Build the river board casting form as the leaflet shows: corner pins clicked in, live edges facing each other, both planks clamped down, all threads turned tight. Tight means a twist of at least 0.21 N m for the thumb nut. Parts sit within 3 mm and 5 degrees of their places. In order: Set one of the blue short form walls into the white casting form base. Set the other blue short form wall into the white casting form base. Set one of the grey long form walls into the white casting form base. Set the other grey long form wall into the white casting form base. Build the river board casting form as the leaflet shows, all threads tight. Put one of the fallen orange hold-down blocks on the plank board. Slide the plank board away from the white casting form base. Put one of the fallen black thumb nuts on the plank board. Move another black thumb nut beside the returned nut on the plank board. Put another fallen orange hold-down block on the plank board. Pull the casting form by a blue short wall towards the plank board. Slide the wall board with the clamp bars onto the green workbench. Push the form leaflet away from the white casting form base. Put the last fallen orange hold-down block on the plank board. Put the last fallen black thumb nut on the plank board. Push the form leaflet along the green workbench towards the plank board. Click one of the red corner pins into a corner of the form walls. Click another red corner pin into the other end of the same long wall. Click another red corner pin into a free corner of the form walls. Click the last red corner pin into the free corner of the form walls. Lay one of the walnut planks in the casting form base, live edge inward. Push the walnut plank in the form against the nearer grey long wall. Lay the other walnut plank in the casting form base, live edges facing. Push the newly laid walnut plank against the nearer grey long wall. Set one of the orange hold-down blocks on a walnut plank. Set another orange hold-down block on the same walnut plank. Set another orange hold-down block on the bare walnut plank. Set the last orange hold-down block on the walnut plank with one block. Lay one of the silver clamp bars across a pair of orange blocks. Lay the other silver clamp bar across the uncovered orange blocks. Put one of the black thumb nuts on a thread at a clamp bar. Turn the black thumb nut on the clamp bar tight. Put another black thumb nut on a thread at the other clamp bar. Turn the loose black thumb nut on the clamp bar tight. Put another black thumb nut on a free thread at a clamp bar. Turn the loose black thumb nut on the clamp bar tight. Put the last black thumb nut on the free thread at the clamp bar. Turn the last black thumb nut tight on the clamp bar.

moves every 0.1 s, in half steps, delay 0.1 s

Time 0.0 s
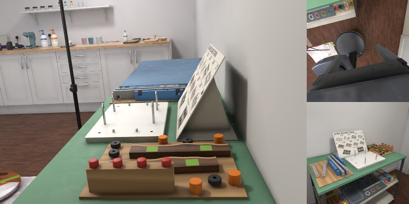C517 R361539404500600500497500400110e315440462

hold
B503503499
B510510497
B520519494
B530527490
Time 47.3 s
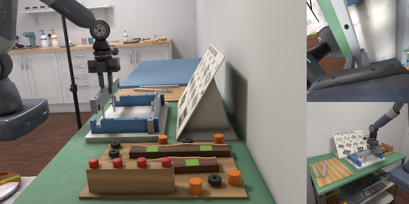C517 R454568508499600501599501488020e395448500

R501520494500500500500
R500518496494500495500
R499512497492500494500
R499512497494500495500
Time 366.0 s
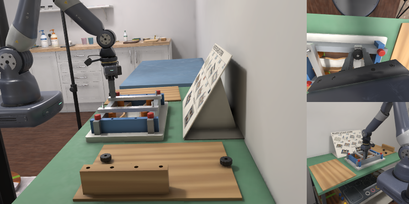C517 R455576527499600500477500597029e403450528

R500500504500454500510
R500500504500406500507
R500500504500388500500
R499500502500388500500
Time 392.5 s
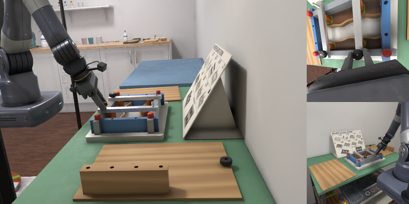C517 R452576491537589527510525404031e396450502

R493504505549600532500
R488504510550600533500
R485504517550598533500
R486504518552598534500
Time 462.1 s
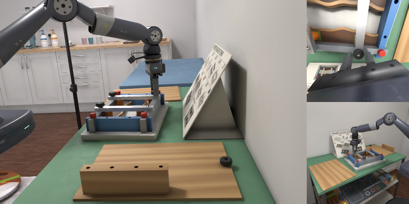C517 R499577523500600499480501598037e427487492

hold
R498498499500548500485
R498498499500594500500
R498498499500610500500
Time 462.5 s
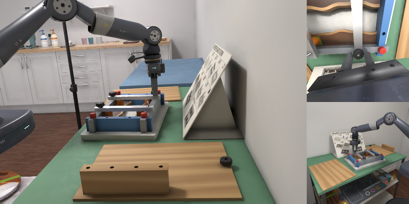C517 R499576523500600499503501600031e426486492

R500498496500612500500
R500498496500610500500
R498498495500612500500
R498498495500612500504
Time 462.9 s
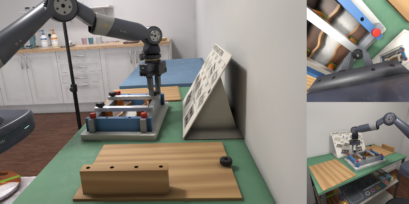C517 R499576524500600499576501565029e427487492

R498498495500610500500
R498498495498612499500
R498498495498614499500
R498498495500612500500
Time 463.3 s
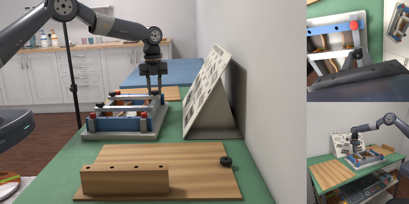C517 R499576524499600499599501487029e427487492

R498498495500610500500
R498498495498612499500
R497498496498608499500
R497498496500612500500
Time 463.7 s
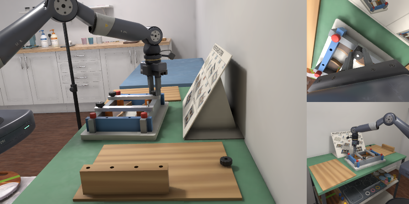C517 R499577524499600500557500418029e427487492

R497498496500612500500
R497498496498610499500
R497498496498610499500
R497498496500612500500
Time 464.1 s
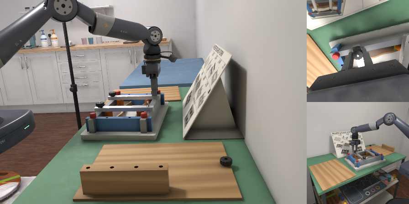C517 R499577523499600500477500403029e427487492

R497498496500610500500
R497498496500610500500
R497498496500612500500
R497498496500610500500
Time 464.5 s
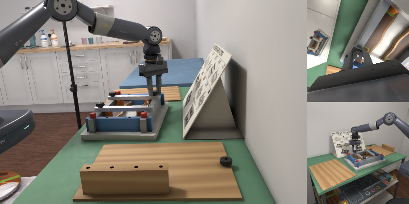C517 R499577523500600500412500452029e427487492

R497498496500610500500
R497498496500612500500
R499498497500612500500
R499498497500610500500
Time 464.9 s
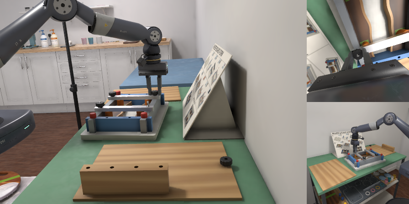C517 R499577523500600500406500533029e427486491

R499498497500602500500
R499498497500564500500
R499498497500524500500
hold
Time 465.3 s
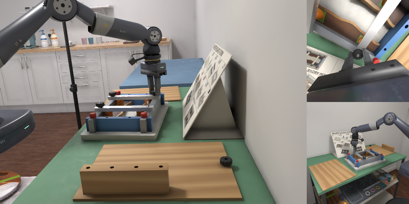C517 R499577523500600500440500580029e427487492

hold
R499498497500452500510
R499498497500406500507
R499498497500390500500
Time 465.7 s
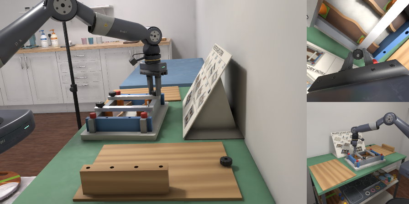C517 R499577523500600500424500565035e427487492

R496498498500388500500
R496498498500390500500
R498498499500390500500
R498498499500388500500
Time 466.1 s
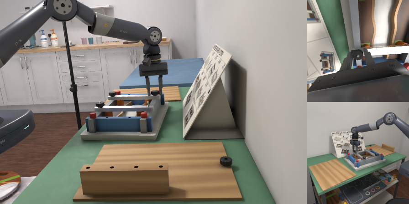C517 R499577523500600500400500498036e427487491

R498498499500388500500
R498498499500390500500
R496498498500392500500
R496498498500390500500
